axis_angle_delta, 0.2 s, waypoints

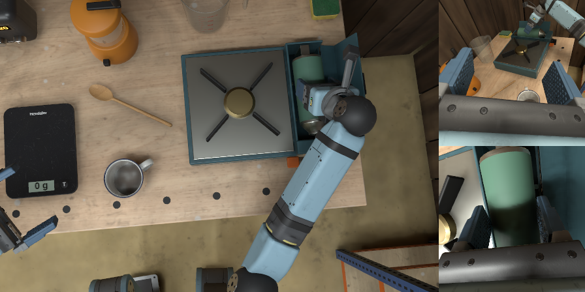R 647 -429 115, 54 16 -83, 1 -98 -19, 62. L 452 102 358, 46 -88 -7, -83 -41 -37, 94. Camera 430 -190 1030, 12 -2 -99, -9 -100 1

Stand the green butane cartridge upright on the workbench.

right position: -0.5 4.1 6.4; rotation: 0.19 -0.54 -0.82 0.4; gripper: 5.3
left position: 0.0 0.0 0.0
